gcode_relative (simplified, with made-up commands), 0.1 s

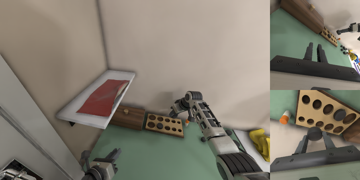R 601 -259 106, 35 13 -93, -35 94 0, 47. L 371 86 92, 81 -45 -37, -24 -84 49, 15. Base. Head 0 34. Camera 129 0 615, 83 0 -56, 0 -100 0

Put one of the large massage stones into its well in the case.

T1 G91 G1 X3.9 Y14.5 Z0.2 A0.0 B0.0 C0.0 S42.4
